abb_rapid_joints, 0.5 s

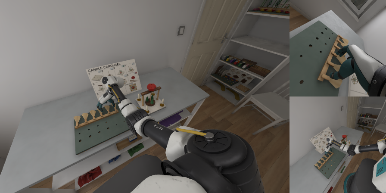R joints 49 -2 58 37 -95 -72, 595 -97 88, 0 5 -100, 16 99 4, 72, tips 15 3 125, 24 90 126, 6 90 125, -10 40 66, -22 39 59. Torso joints 361. Base. Head -36 45. Camera 73 -50 683, 55 -42 -72, -59 -81 2
MoveAbsJ [48.5,-2.2,58.3,37.4,-95.4,-72.2], vmax, fine, tool0;
g_MoveTo 72.2;
Set_thumb [14.9,3.1,124.6];
Set_index [24.0,90.2,125.7];
Set_middle [6.4,90.4,125.3];
Set_ring [-9.7,40.1,65.7];
Set_little [-21.5,38.8,59.3];
Set_torso [360.8];
Set_base [0.0,0.0,0.0];
Set_head [-35.9,44.6];

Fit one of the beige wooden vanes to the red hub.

MoveAbsJ [49.4,-2.6,52.7,37.3,-91.8,-76.4], vmax, fine, tool0;
g_MoveTo 72.4;
Set_thumb [15.0,3.2,124.6];
Set_index [24.0,90.4,125.7];
Set_middle [6.3,90.9,125.3];
Set_ring [-9.7,39.7,65.1];
Set_little [-21.0,39.5,59.8];
Set_base [-0.1,0.0,0.0];
